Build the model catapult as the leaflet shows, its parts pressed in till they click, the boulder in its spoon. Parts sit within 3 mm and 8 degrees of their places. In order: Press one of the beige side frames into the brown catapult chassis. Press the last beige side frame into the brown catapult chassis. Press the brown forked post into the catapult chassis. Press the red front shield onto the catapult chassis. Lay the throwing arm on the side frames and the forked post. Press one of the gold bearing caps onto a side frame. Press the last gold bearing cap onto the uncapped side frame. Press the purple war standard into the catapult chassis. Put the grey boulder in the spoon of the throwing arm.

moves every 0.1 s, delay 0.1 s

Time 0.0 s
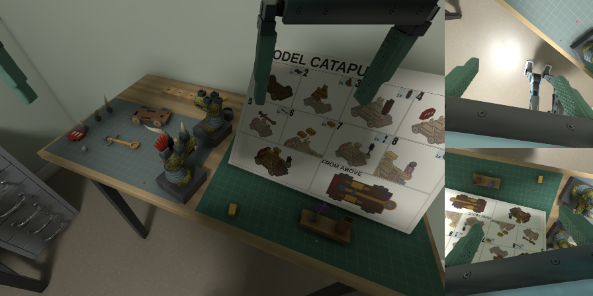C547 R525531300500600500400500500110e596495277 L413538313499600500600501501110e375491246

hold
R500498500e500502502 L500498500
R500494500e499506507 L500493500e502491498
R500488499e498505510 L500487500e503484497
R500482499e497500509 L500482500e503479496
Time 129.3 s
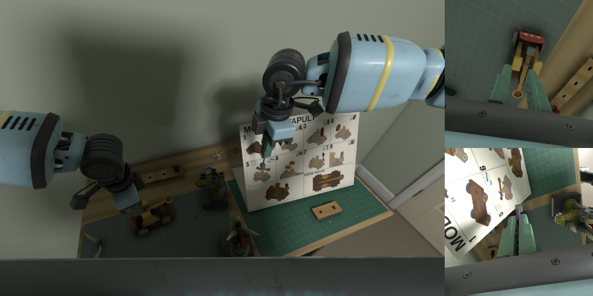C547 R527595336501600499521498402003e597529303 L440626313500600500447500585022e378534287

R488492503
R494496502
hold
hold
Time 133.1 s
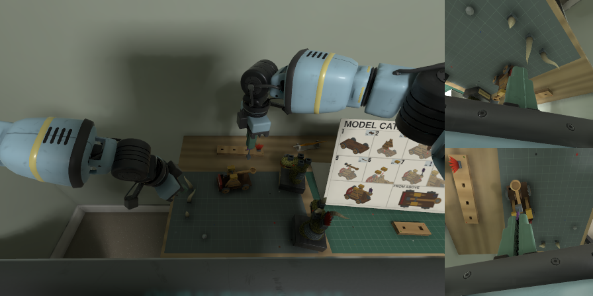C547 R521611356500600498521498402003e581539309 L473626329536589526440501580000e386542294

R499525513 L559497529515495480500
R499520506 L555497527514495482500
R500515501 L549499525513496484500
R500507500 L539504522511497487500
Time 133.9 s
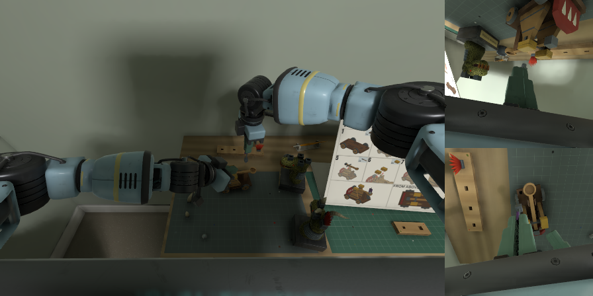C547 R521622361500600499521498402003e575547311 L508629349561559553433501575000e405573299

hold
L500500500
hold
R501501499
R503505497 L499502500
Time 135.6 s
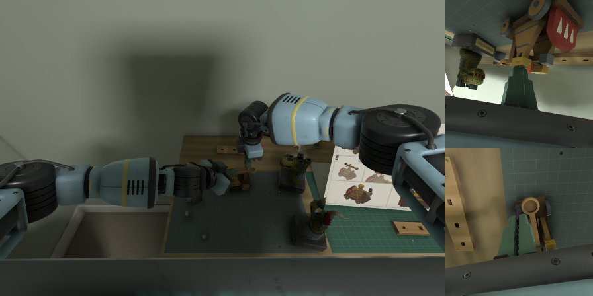C547 R523640360501600499519499402003e573557310 L508635350561558554433501575000e407578298

R500508500 L500507500
R500511500
R500514500 L499507500
hold
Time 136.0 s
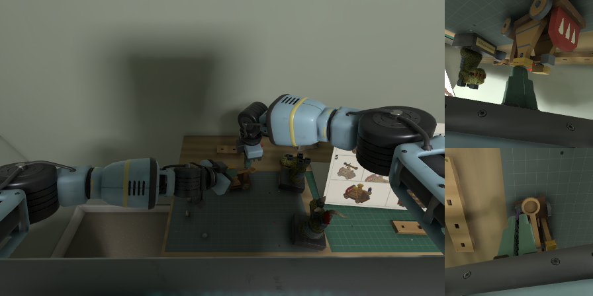C547 R523641361502600500519499402003e572558311 L509635351562557554434501575000e407579298

hold
R500508500 L498504502
R500503500 L498501502
R500502500 L499500502
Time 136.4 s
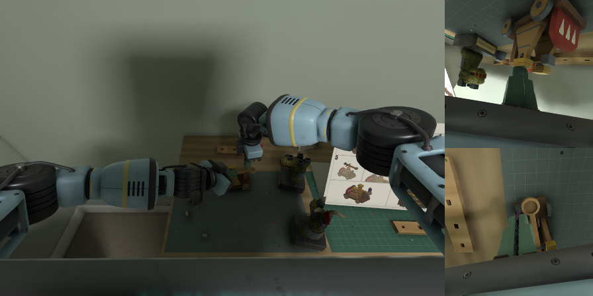C547 R523641361502600500519499402003e572558310 L509635350562557554433501575000e407579298

L499500501
hold
R500502500
R500502500500500500511 L500499500
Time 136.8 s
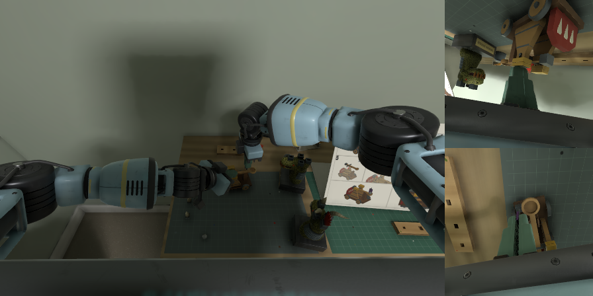C547 R523641360502600499519499402003e573557310 L508635350561558554433501575000e407578298

R500501500 L497493498
R500499500 L492485495499500501500
L484476492497500504500
R500499499 L478471490494500507500
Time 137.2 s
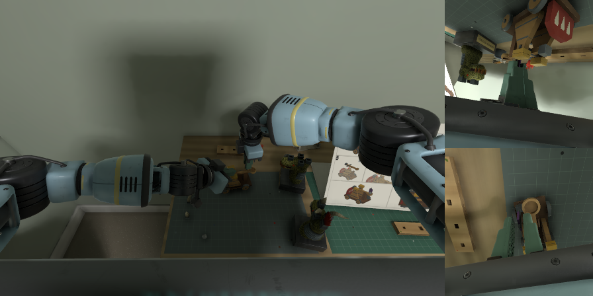C547 R523640360502600500519499402014e573557310 L506630348560560553433501574000e404575298

R500494499 L473472494490500512500e488446510
R500488500 L469475497486500516500e495437510
R499485499 L466474498484500518500e498440507
R497486495499499500500 L465473498483500519500e498458502
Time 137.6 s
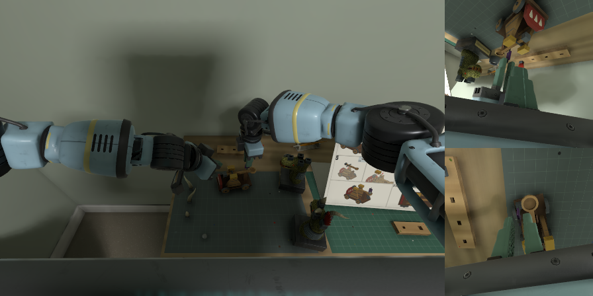C547 R523637360502600500519499402014e574555310 L493617346547577543433500574000e399553302

R495488490499498500518 L464473497482500520500e500471500
R488489482500496500500 L464471497482500520500
R481496470500494500500 L464470497482500520500
R474503459500489500500 L468473496484500518500
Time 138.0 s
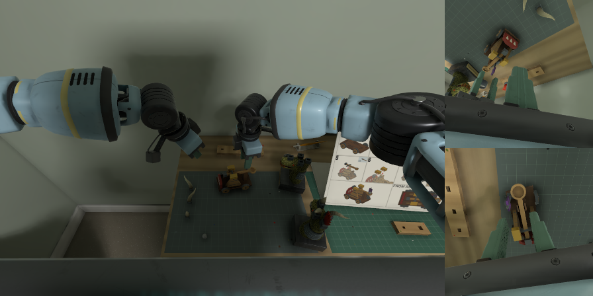C547 R518631354501600499524499403032e576551310 L478605345522596520432500574000e399537302

R469505453500484500500e494496502 L473476497487500515500
R466507449500477501500e488498502 L479482498490500512500
R465509448500470501500e483502502 L485488499493500508500
R466510448500468500500 L492493500496500505500
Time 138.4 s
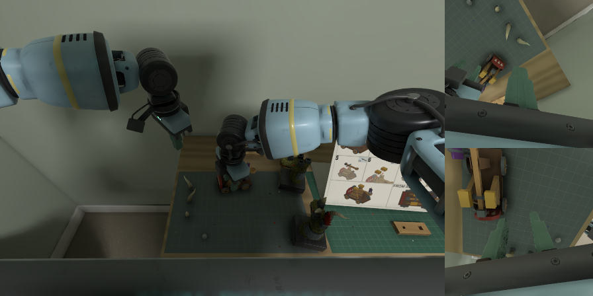C547 R505634333501600500551500414032e573550311 L467595344502600502433500574000e402529303

R467512447499469500500 L497499500498500502500
R470511452499473501500
R474512458500479501500 L500500500
R481516468500486500500
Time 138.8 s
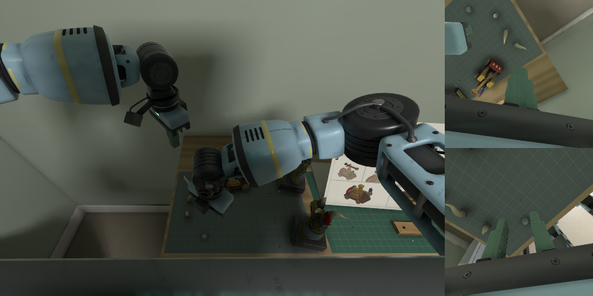C547 R491638311500600500583500444032e563553311 L466594343499600500433500574000e403527303

R488519480499492500500
R494519491499496500500
R498518498
R500512500
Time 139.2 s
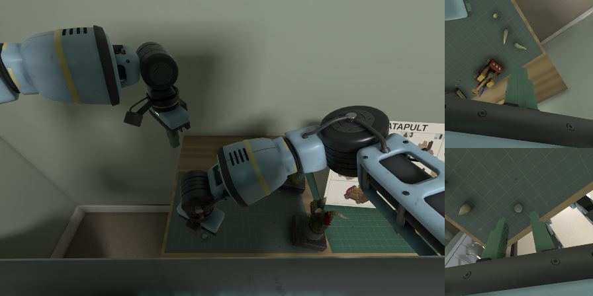C547 R486646303500600500589500454032e556558310 L466594343499600500433500574000e403527303

R500505500
R500501500
hold
hold
R500505500
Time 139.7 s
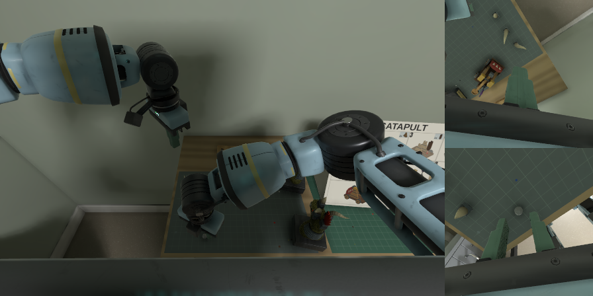C547 R486648303500600500589500454032e555560310 L466594343499600500433500574000e403527303

R500511501e496504499
R499517500
R499519500501500500500
R500517500
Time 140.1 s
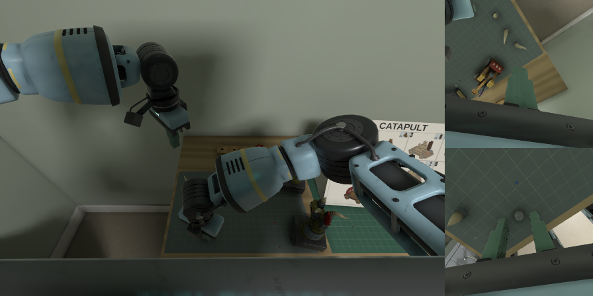C547 R486654303500600500589500454032e554562309 L466594343499600500433500574000e403528303

R500512501
R500507500
hold
hold
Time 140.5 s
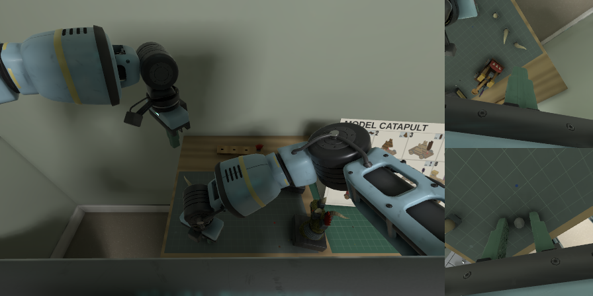C547 R486658303500600500589500454032e553566308 L466594343499600500433500574000e403527303

R500500500500501500497
hold
hold
R500500500500500500497
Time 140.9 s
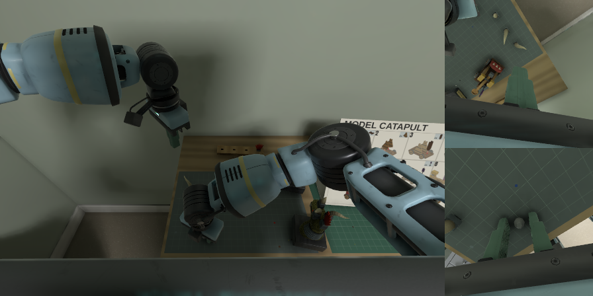C547 R486658304500600500588500453029e553566308 L466594343499600500433500574000e403527303

hold
R500500500500500500497
hold
R500500500500500500497
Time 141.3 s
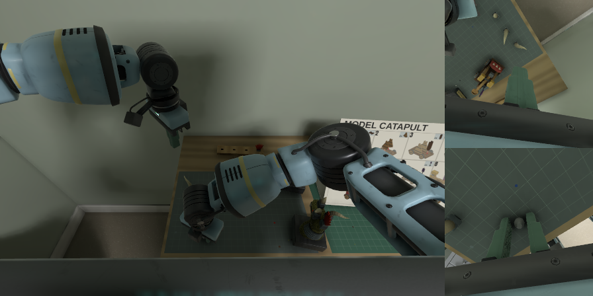C547 R486658304500600500588500453023e553566308 L466594343499600500433500574000e403527303

hold
R500500500500500500497
hold
R500500500500500500497
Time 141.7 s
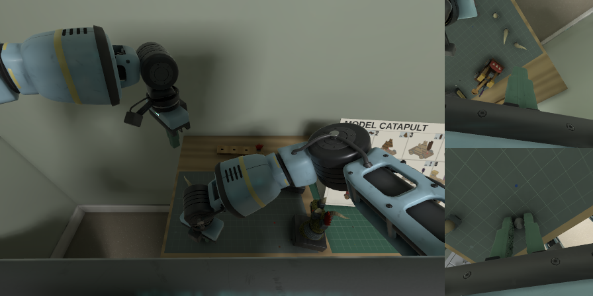C547 R486658304500600500588500453017e553566308 L466594343499600500433500574000e403527303

hold
R500500500500500500497
hold
R500500500500500500497
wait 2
R500491500
R500481501500499500500
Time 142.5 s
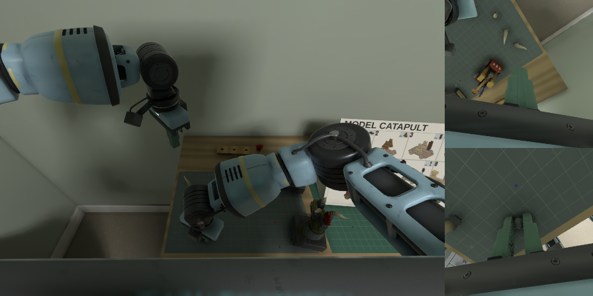C547 R486658304500600500588500453014e553566308 L466594343499600500433500574000e403527303

R503476505500498500500
R508476510500496500500
R517476520500492500500
R525478531499489500500
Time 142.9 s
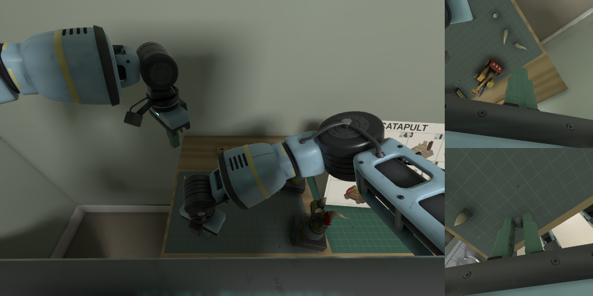C547 R487649306500600501590500456014e556560310 L466594343499600500433500574000e403527303

R530479539499486500500e529479503
R533479543500484500500e529479501
R534479544500483500500
R534479544500483500500
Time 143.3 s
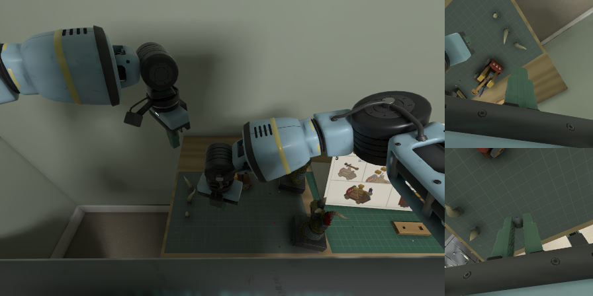C547 R500639322500600500597500475014e569551311 L466594343499600500433500574000e403527303

R535480544500484500500
R534480544500484500500
R532481541500484500500
R529484537501486500500
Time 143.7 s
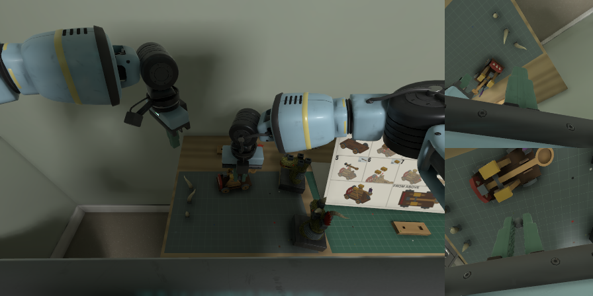C547 R515630341500600499600500500014e579546310 L466594343499600500433500574000e403528303

R523492530501489500500
R517501522500491499500
R510512513500494499500
R504519506
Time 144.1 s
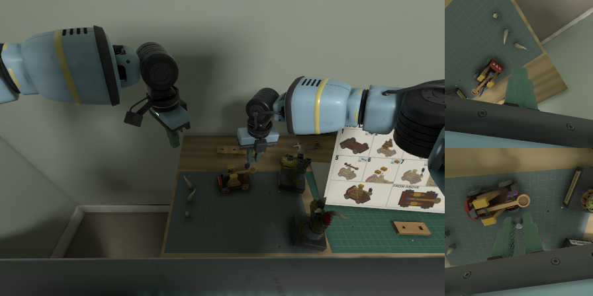C547 R526627355500600499598500517014e582546309 L466594344499600500433500574000e403528303

R502521502
R500517500
R500509500
R500503500
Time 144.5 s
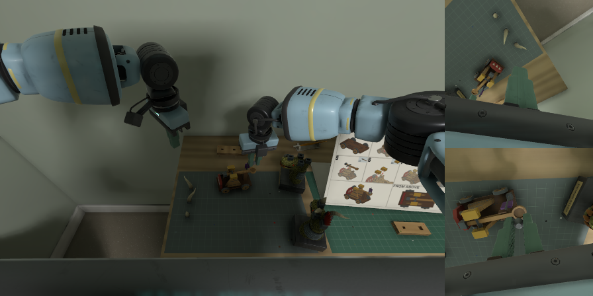C547 R527635356500600499598500519014e581551309 L466594343499600500433500574000e403527303

hold
hold
R500506498
R500511498
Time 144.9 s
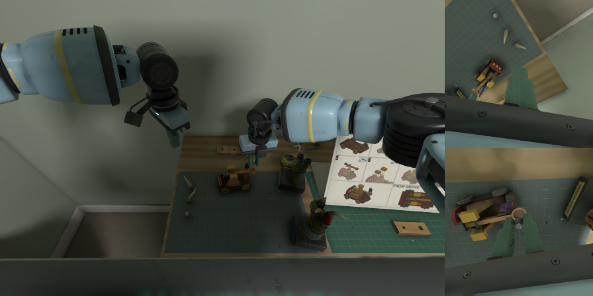C547 R527636356500600500598500519014e581551309 L466594344499600500433500574000e403527303

R500512498
R500510499
R500508500
R500506500
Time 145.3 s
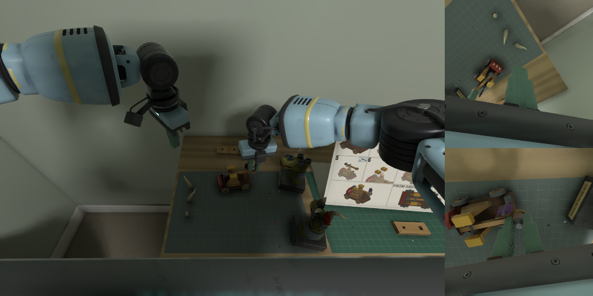C547 R527641356500600500598500519014e580554309 L466594343499600500433500574000e403528303

R500503500
hold
hold
hold
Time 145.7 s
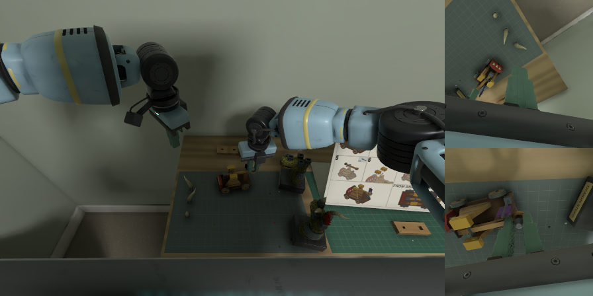C547 R527642356500600500598500519014e580555309 L466594344499600500433500574000e403527303

R500500500500500500508
hold
R499500499
hold
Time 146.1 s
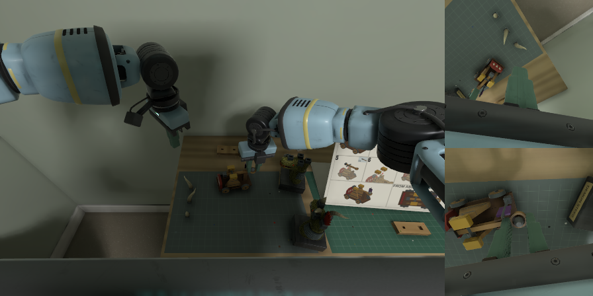C547 R527642356500600500598500519022e580555309 L466594344499600500433500574000e403528303

hold
hold
R500496500
R500488500
R502479501500500500522
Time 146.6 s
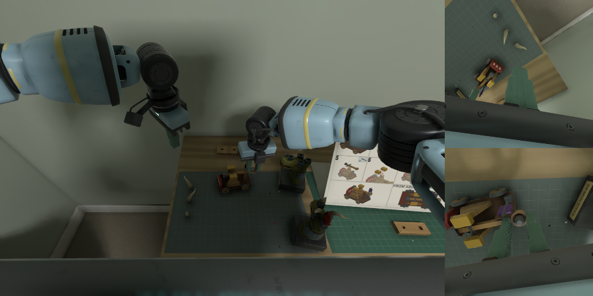C547 R527640355500600500598500519022e580554309 L466594343499600500433500574000e403528303

R504472500e508481500
R509470500e513479498
R517471500e518481496
R522472500
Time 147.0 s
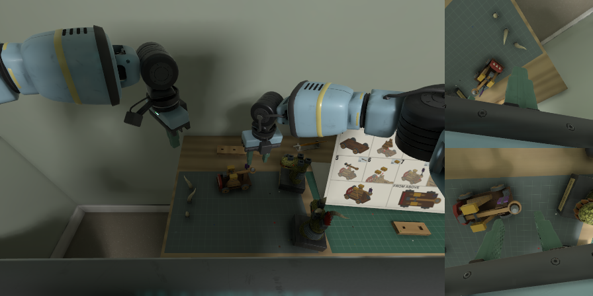C547 R530628356500600500598500519044e584547309 L466594343500600500433500574000e403527303

R525471500
R524474500
R520478500500500500500
R515483500
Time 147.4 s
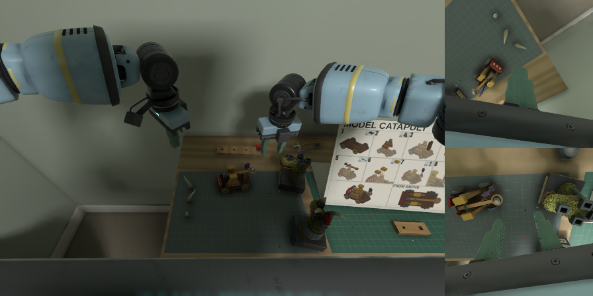C547 R540616356500600500598500519044e593540306 L466594343499600500433500574000e403527303

R511488501
R507493500
R503497500
hold
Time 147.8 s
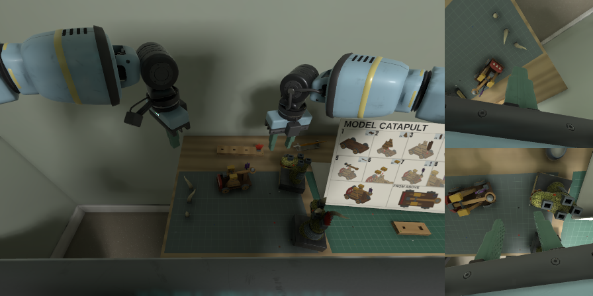C547 R545612355500600500598500519044e598537304 L466594343499600500433500574000e403528303

hold
L500500500500500500540
L500500500500500500540
L500500500500500500540
L500500500500500500526
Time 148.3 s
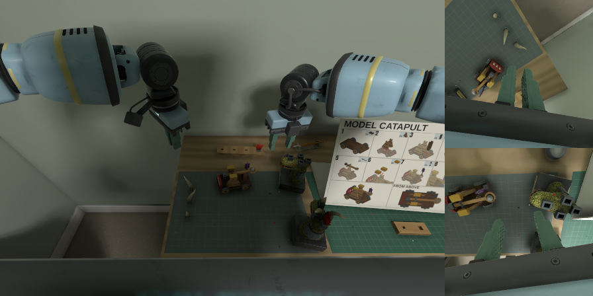C547 R545612356500600500598500519044e598537304 L466594343499600500433500574018e403527303

hold
hold
hold
hold
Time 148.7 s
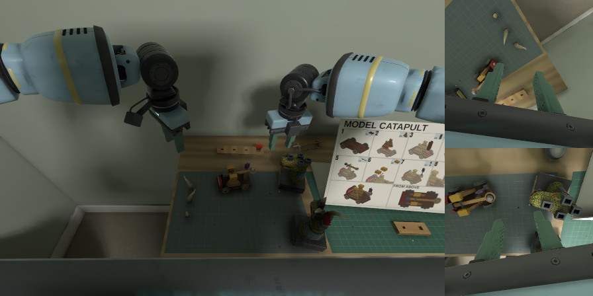C547 R545612356500600500598500519044e598537304 L466594343499600500433500574044e403527303

hold
hold
hold
hold
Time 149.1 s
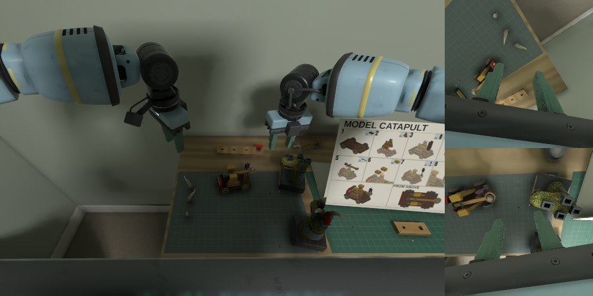C547 R545612356500600500598500519044e598537304 L466594343499600500433500574044e403527303

hold
hold
hold
hold
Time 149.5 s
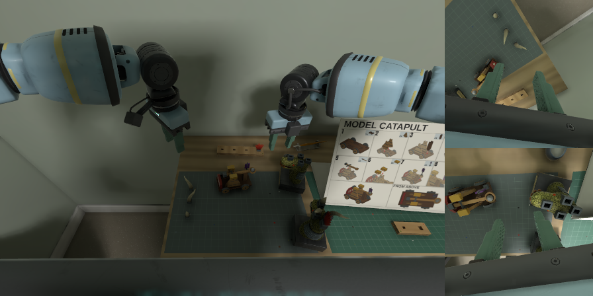C547 R545612356500600500598500519044e598537304 L466594343499600500433500574044e403527303

done
